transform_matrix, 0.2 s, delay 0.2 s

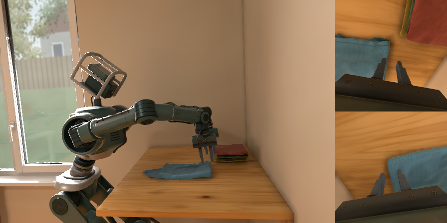R 569 -42 85, 10 8 -99, -99 -7 -10, 33. L 588 100 85, 11 -9 -99, 99 -6 11, 29. Base. Camera 579 -1209 451, -16 98 -11, 99 15 -6
right matrix: 0.081 -0.992 0.099 0.569 -0.994 -0.073 0.080 -0.042 -0.072 -0.105 -0.992 0.085; gripper: 0.033
left matrix: 0.073 0.991 0.109 0.588 0.994 -0.063 -0.092 0.100 -0.084 0.115 -0.990 0.085; gripper: 0.029
base: 0.000 0.000 0.000

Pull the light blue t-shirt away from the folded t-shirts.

right matrix: 0.293 -0.953 0.076 0.521 -0.955 -0.288 0.069 -0.026 -0.044 -0.093 -0.995 0.085
left matrix: 0.289 0.952 0.096 0.587 0.954 -0.279 -0.108 0.108 -0.076 0.123 -0.990 0.085
